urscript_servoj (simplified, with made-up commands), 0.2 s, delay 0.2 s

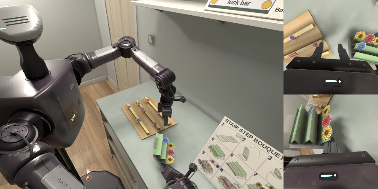R joints 69 35 -99 63 -44 51 68, 526 -80 48, -19 84 -51, 77 -19 -61, 0. L joints 104 26 -116 84 -71 15 -36, 542 137 141, 0 -1 -100, -7 -100 1, 46. Torso joints 785. Base. Camera 416 -489 787, 0 81 -59, 100 -3 -4
right: servoj([1.2127, 0.6165, -1.7227, 1.0923, -0.7605, 0.8952, 1.1939])
right: rq_move(254)
left: servoj([1.8176, 0.4487, -2.0162, 1.4736, -1.2465, 0.2559, -0.6210])
left: rq_move(149)
set_torso([0.785])
set_base([0.000, 0.000, 0.0000])

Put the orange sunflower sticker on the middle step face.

right: servoj([1.2122, 0.6161, -1.7232, 1.0909, -0.7601, 0.8964, 1.1933])
left: servoj([1.8452, 0.7632, -2.1023, 1.6280, -1.2143, 0.1786, -0.6126])
set_base([0.000, 0.000, -0.0003])
